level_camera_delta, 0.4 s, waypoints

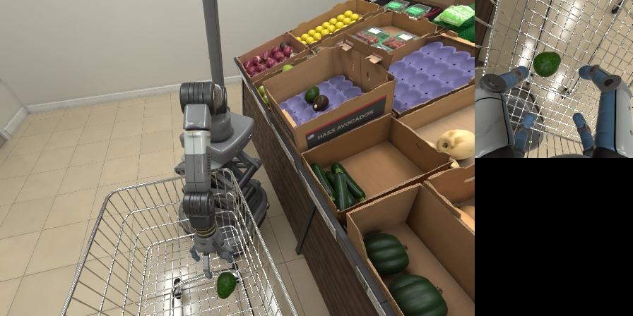R -100 704 277, 7 97 -23, -99 10 10, 87, tips 0 -51 123, 51 0 124, 0 50 123, -50 0 123. Camera 907, -3 70 71, 100 4 0

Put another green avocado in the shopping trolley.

R495353529495512493502t500499500i501500500m500501500r499500500
